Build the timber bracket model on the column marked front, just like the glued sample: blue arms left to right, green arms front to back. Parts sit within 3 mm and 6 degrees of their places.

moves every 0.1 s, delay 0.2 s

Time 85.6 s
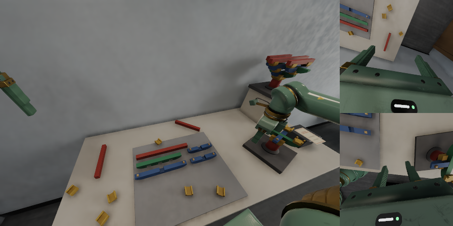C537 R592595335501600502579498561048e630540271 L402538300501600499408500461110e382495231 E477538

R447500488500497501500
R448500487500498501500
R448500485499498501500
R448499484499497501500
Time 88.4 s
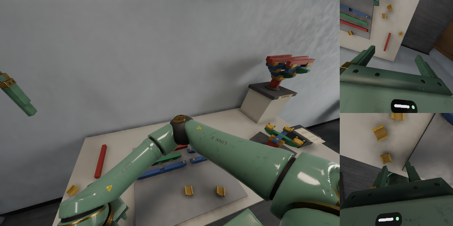C537 R452627265501600500560499580048e506560311 L401539300501600499408500461110e382495231 E477538

hold
R499501500
hold
hold
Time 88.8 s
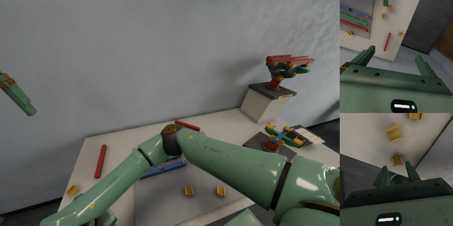C537 R446631260501600500560500580048e501562306 L401539300501600499408500461110e382495231 E477538

hold
hold
hold
R501500499
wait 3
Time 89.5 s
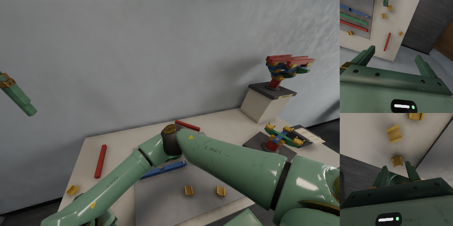C537 R446631260500600500560500580048e502563306 L401539300501600499408500461110e382495231 E477538

R502507500
R504516499
R504523499500499501500
R503526500
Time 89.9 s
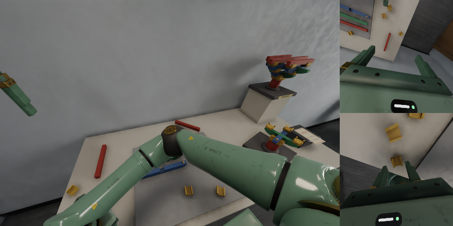C537 R447633260501600500560500580048e502563306 L401539300501600499408501461110e382495231 E477538

R502521500
R501513499
R500505499
hold
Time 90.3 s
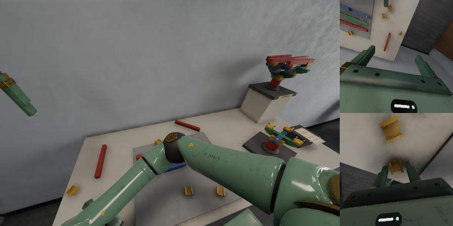C537 R448643260500600500559500581048e504569304 L401539300501600499408500461110e382495231 E477538

R501500500
R500500500500500500460
R500500500500500500460
R500499500500500500460
R501499500500500500490
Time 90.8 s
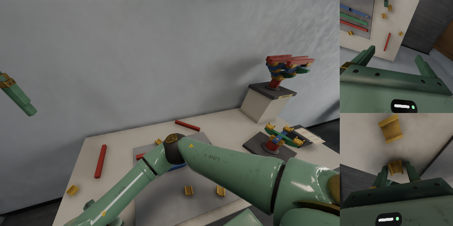C537 R447644260500600500559500581046e504570303 L401539300501600499408500461110e382495231 E477538

R501496499500500500490
R500490499500500500490
R500480500
R500470500
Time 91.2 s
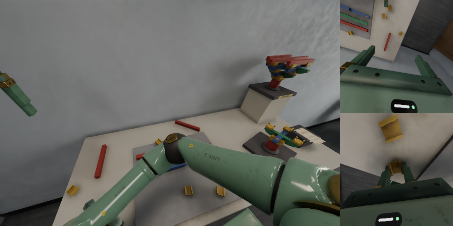C537 R448643260500600500559500581031e504570304 L401539300501600499408500461110e382495231 E477538

R500469500
R500477499
R500487499
hold
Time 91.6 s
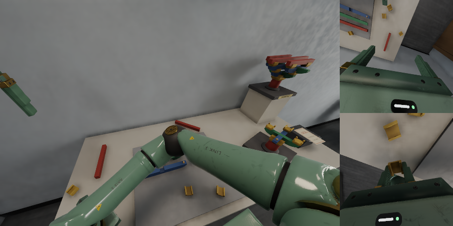C537 R448632260499600500559501581031e503563306 L401539300501600499408500461110e382495231 E477538

R500499500
hold
hold
R506495505500502500500e506501506
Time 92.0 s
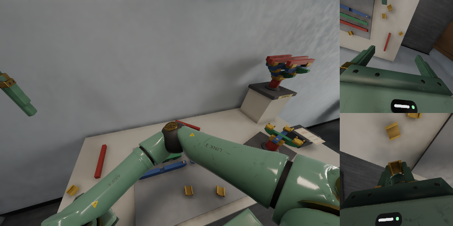C537 R447629260500600500559500581031e502561307 L401539300501600499408500461110e382495231 E477538

R513490511500504500500
R522483520500508500500
R529478527500512500500
R533475530500513499500
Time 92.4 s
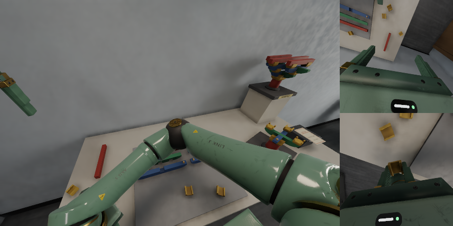C537 R451626263499600500562501578031e505561310 L402538300501600499408501461110e382495231 E477538

R534474530500514499500
R534474531500514499500
R534474531501514499500
R535474531501514499500
